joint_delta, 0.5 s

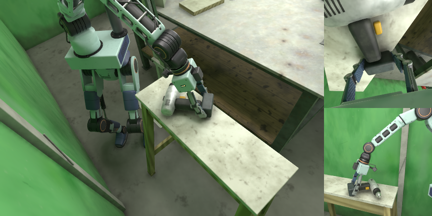R joints -45 39 16 92 0 28 -26, 343 561 920, 6 39 -92, -99 14 0, 81. Torso joints 341. Camera 837 547 1541, -60 -18 -78, -11 98 -14

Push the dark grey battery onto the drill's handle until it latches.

R451492433492495518605479
